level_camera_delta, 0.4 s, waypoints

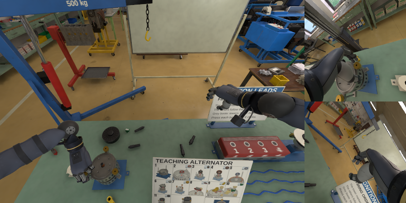R 284 400 379, 5 92 40, -54 -31 79, 39, tips 15 20 124, 24 74 126, 6 74 126, -10 40 66, -21 39 60. L -310 623 155, 0 100 -1, -41 0 91, 50, tips 12 -9 125, 24 -74 126, 7 -74 126, -10 -40 66, -22 -39 59. Base. Camera 1602, 0 72 69, 100 0 0

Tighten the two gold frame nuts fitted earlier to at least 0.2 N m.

R499499498500500500499t500500500i500500500m500501500r500500500l500500500 L499500499500500500489t503489500i500500500r500500499l500500499 B499500501
